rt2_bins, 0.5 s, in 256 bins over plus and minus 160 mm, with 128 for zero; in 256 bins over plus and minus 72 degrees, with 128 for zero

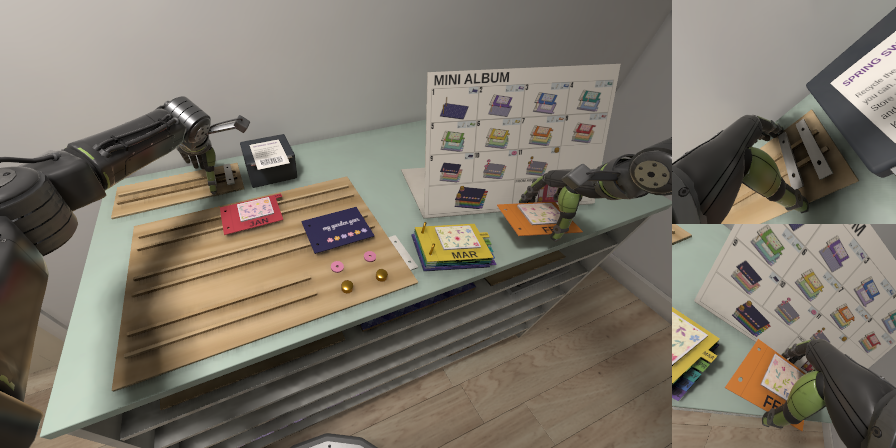R 563 -363 862, 1 -1 -100, 98 18 0, 86, tips 15 -2 125, 24 99 126, 6 99 126, -10 43 56, -22 42 51. L 679 390 821, -5 8 -100, -87 -50 0, 96, tips 15 12 123, 21 -106 124, 4 -106 126, -12 -107 122, -28 -104 102. Base. Head 6 46. Camera 103 7 1273, 69 7 -72, 10 -100 0

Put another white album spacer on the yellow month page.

0 128 128 128 128 128 128 65 128 128 128 128 128 128 128 128 128 128 128 128 128 128 128 128 128 128 128 128 128 53 128 116 129 128 139 129 128 138 128 128 138 128 128 134 131 128 128 128 128 128
